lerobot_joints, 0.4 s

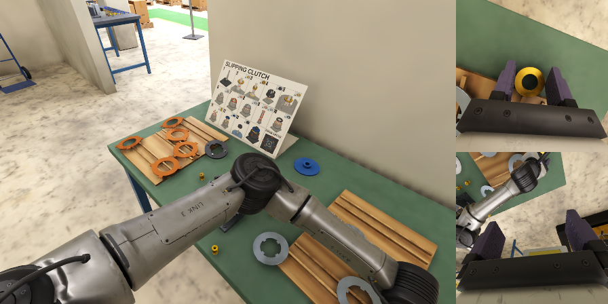R joints 128 7 -104 66 -52 99 -123, 534 1 436, 0 0 -100, 0 -100 0, 94. L joints 83 17 -101 86 -100 47 5, 574 -52 30, 21 -45 -87, -92 -40 -1, 47. Torso joints 306. Base. Camera 203 72 614, 39 65 -65, 86 -52 0
{"right_j1.pos": 128.5, "right_j2.pos": 7.4, "right_j3.pos": -103.9, "right_j4.pos": 66.0, "right_j5.pos": -52.0, "right_j6.pos": 98.6, "right_j7.pos": -123.2, "right_grip.pos": 100, "left_j1.pos": 82.6, "left_j2.pos": 16.7, "left_j3.pos": -101.2, "left_j4.pos": 85.7, "left_j5.pos": -99.8, "left_j6.pos": 47.0, "left_j7.pos": 5.4, "left_grip.pos": 50, "t1.pos": 306.1, "forward.pos": 0.0, "left.pos": 0.0, "turn_left.pos": 0.0}

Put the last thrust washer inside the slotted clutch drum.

{"right_j1.pos": 128.3, "right_j2.pos": 7.5, "right_j3.pos": -104.0, "right_j4.pos": 66.6, "right_j5.pos": -52.1, "right_j6.pos": 98.1, "right_j7.pos": -122.9, "right_grip.pos": 100, "left_j1.pos": 88.0, "left_j2.pos": 21.1, "left_j3.pos": -98.8, "left_j4.pos": 92.8, "left_j5.pos": -98.9, "left_j6.pos": 49.9, "left_j7.pos": 11.6, "left_grip.pos": 38, "t1.pos": 310.1, "forward.pos": 0.0, "left.pos": 0.0, "turn_left.pos": 0.0}
